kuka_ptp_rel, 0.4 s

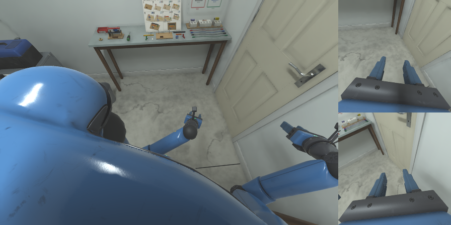R joints 27 13 137 28 -99 163, 537 -330 1010, 81 12 -57, 14 -99 0, 45. L joints -35 -10 121 -36 -70 -137, 491 75 819, 80 11 -58, 14 -99 0, 49. Torso joints 567. Base. Camera 88 34 1477, 43 26 -86, 52 -86 0

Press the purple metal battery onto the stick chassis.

R: PTP_REL {A1 9.98, A2 -4.88, A3 1.12, A4 -3.81, A5 4.55, A6 0.20}
